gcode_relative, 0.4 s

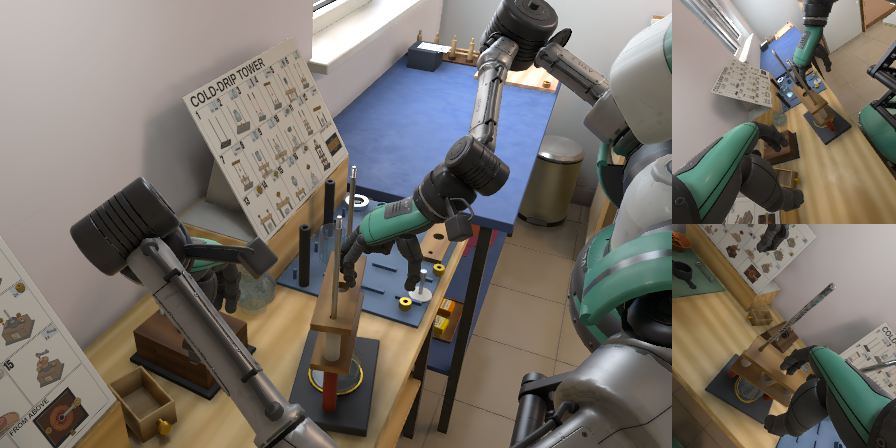R 376 42 1020, 1 -6 -100, 97 25 0, 69, tips 15 5 124, 24 88 126, 6 89 125, -10 40 65, -22 40 57. L 489 298 1100, 0 0 -100, -21 98 0, 66, tips 15 -6 124, 24 -86 125, 6 -87 126, -10 -40 66, -21 -39 60. Base. Camera 186 704 1565, 31 -78 -55, -92 -40 4

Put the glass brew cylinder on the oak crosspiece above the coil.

T1 G91 G1 X-2.4 Y-1.4 Z0.3 A0.0 B0.0 C0.0 S70.4
T1 M100 (index) 0.1 1.5 0.1
T1 M100 (little) -0.3 0.1 1.7
